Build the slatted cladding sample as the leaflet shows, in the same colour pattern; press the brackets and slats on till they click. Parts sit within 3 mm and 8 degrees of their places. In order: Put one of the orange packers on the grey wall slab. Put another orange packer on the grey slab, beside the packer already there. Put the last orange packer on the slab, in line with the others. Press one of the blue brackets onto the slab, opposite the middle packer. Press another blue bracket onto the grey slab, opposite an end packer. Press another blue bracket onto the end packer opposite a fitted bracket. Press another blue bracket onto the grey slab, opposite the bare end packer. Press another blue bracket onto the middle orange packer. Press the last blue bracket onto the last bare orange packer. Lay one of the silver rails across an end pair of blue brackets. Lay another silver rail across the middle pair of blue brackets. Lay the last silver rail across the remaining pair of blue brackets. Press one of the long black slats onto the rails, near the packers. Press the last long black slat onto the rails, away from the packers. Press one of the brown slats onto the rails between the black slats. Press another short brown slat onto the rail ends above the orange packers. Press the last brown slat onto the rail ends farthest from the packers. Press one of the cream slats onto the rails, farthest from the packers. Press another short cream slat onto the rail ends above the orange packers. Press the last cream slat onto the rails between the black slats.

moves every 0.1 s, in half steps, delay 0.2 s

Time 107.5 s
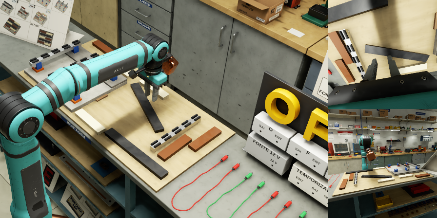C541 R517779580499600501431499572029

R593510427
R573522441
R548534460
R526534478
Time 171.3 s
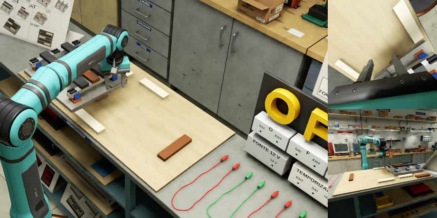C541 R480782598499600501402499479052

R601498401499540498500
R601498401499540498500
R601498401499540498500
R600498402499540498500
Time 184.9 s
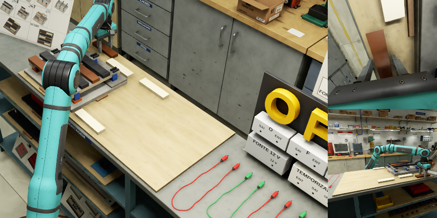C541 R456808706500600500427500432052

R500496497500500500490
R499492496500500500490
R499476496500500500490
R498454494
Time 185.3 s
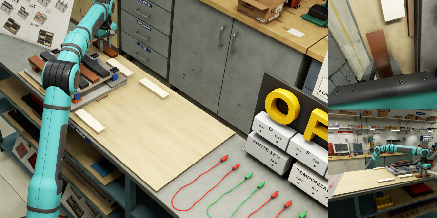C541 R456808706500600500427500432037

R494426492
R489406485
R474394472500498500500
R460394455
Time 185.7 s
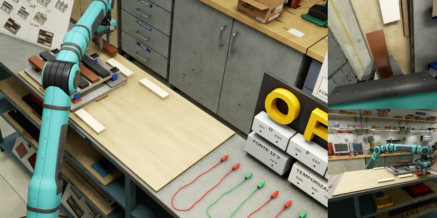C541 R456799705500600500427500432037

R440418432
R427444417
R422474414
R427490420500498500500
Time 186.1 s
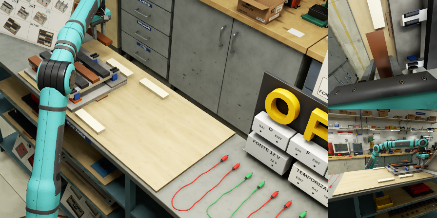C541 R447784696500600500427500431037

R443502435
R456506450
R475504469
hold
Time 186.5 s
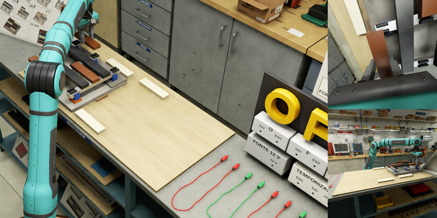C541 R437784685500600500428500431037

R495498494
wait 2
R499504496
R499514496
R500520497
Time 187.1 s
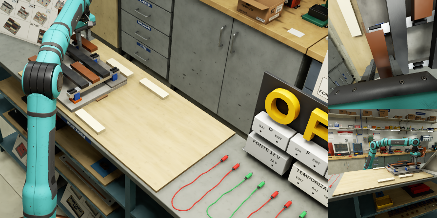C541 R435785683500600500428500431037

R500520497
R500520497
R500522497
R500528497
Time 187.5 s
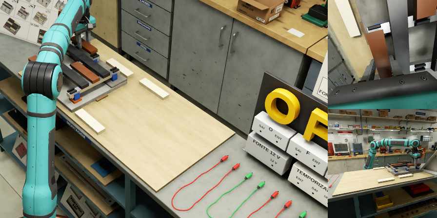C541 R435788683500600500428500431037

R500532497
R500526497
R500522497
R500506497
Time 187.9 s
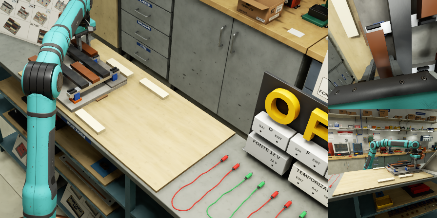C541 R435791683500600500428500431037

R500492497
R500488497
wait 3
R500488497500500500510
R500488497500500500509
hold
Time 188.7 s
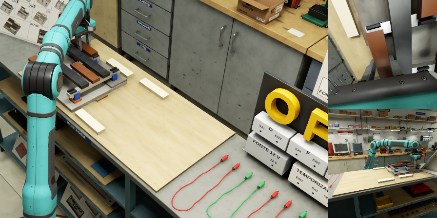C541 R435791683500600500428500431039

hold
R500488497
R502468496
R520456490
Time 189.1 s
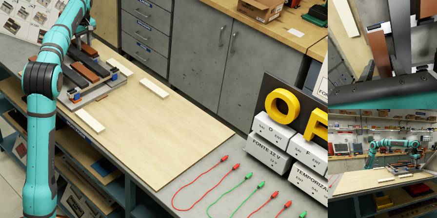C541 R435790683500600500428500431046

R547454480
R579466469
R605480460
R616490455
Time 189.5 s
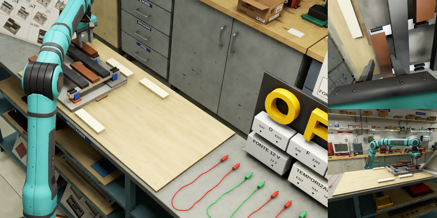C541 R439784681500600500428500431046

R622494453
R622502453499500498506
R619512455
R600534461
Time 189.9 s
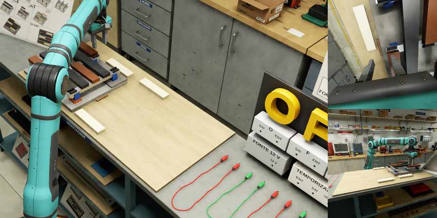C541 R459782674499600500428500431046

R572556472
R541568482502502499500
R520564490
R508546494
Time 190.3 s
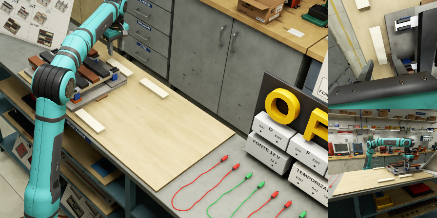C541 R474789669500600500428499431052

hold
hold
hold
hold
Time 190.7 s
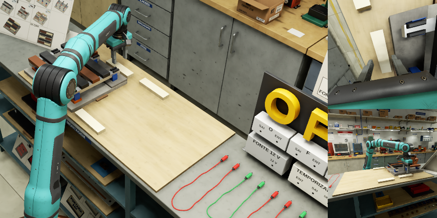C541 R476797668500600500427500431052

R500518497
R500540497
R500554497
R500550497
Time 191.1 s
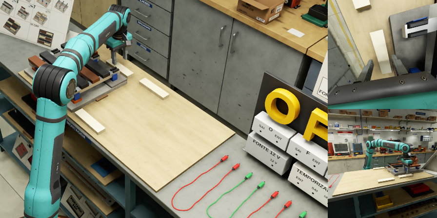C541 R476799668500600500427500431052

R498530497
R499514496
hold
R500498497500500500460
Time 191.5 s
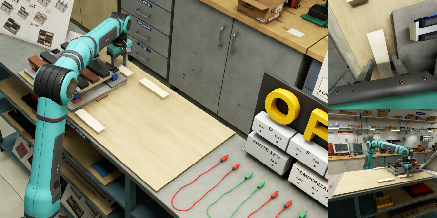C541 R476806668500600500427500431052

R499496498500500500460
R499496498500500500461
hold
R500494497
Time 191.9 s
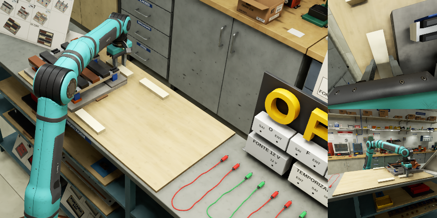C541 R476807668500600500427500431037

R500478497
R500458497
R496432495
R494414492
R489396488500498500500
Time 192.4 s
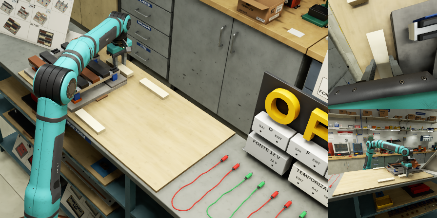C541 R476803668500600500427500431037

R481388481
R465396466
R449418451
R441454439
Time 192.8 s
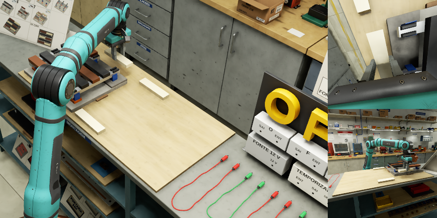C541 R474786666500600500428500431037

R441486439
R453514453
R468526469
R485522483
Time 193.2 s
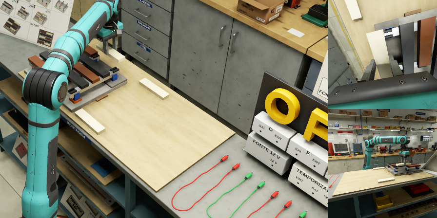C541 R465780657500600500428500431037

hold
hold
hold
R499504496
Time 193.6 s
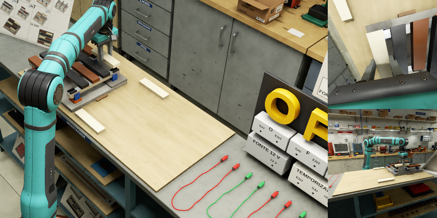C541 R462783655500600500428500431037

R499514496
R499520496
R499520498
R499522498
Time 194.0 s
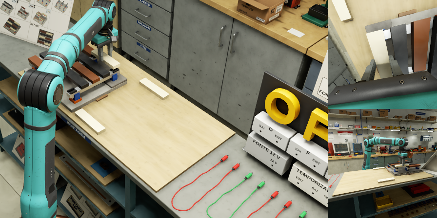C541 R462785655500600500428500431037

R499524498
R500530497
R500530497
R500526497
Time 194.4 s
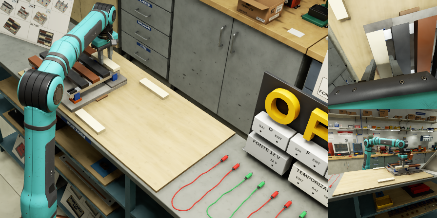C541 R462789655500600500428500431037

R499524498
R499508498
R499492498
R499488498
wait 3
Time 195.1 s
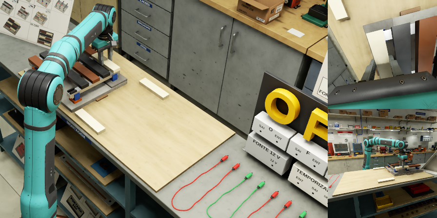C541 R462790655500600500428500431037

R499488498500500500510
R499488498500500500509
hold
hold
R504488495
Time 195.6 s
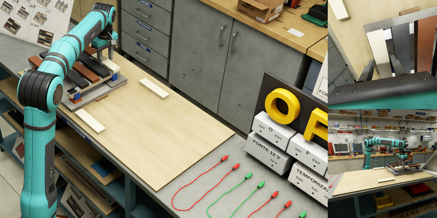C541 R462788655500600500428500431046

R511470492
R531458485
R557454473
R584464463
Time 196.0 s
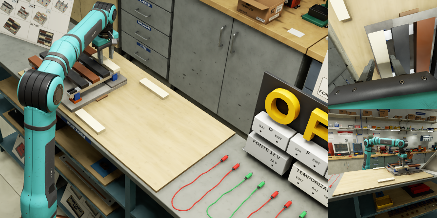C541 R464785654500600500428500431046

R605474453
R617486449
R621494446
R623498445500500500506
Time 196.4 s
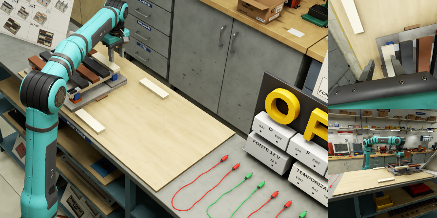C541 R479781648500600500428500431046

R624498446
R623508447
R618524448
R600546454
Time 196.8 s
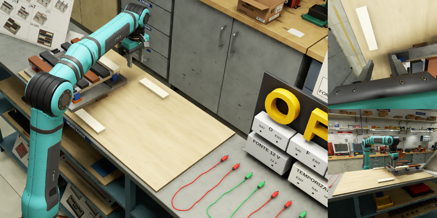C541 R500781639499600500428500431052

R576566464
R548572477
R523566488
R510548493
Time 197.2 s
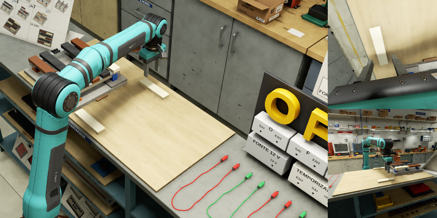C541 R514790633499600500428500431052

R502526496
hold
hold
hold
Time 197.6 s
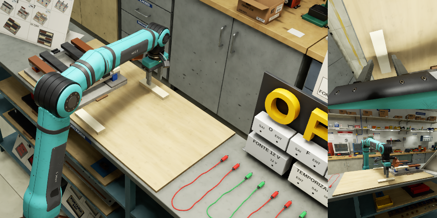C541 R516797633500600500428500431052

R500512497
R500528497
R500544497
R499548498
R499542498
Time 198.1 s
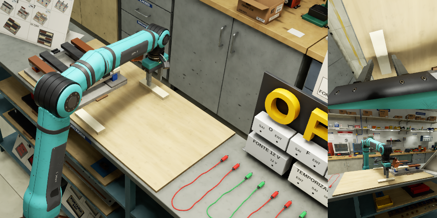C541 R516800633500600500428500431052

R499534498
R499520498
hold
hold
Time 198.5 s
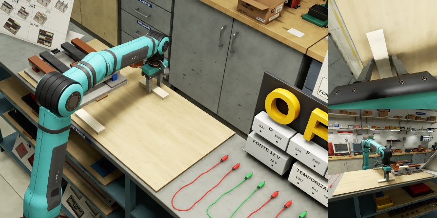C541 R516807633500600500428500431052

R500498497500500500460
R500498497500500500460
R500498497500500500460
R500498497500500500490
